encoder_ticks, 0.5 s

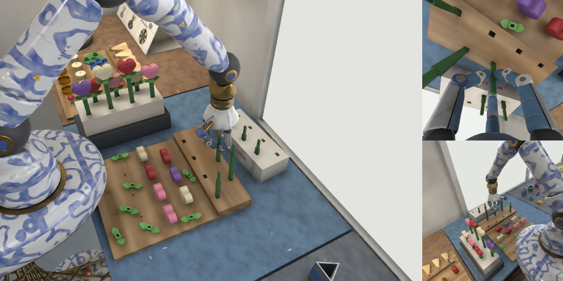R joints 6 39 -1 102 0 38 -90, 530 -55 103, 1 0 -100, 11 99 0, 10, tips 0 -13 147, 11 6 147, -12 6 147. Torso joints 588. Base. Camera 131 -592 792, 40 58 -71, 84 -54 4
2116,2496,2039,3210,2053,2483,1020,10,0,-13,147,11,6,147,-12,6,147,588,0,0,2048

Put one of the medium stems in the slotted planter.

2116,2496,2039,3209,2053,2483,1020,0,0,-7,145,3,2,143,-3,2,143,588,0,0,2048
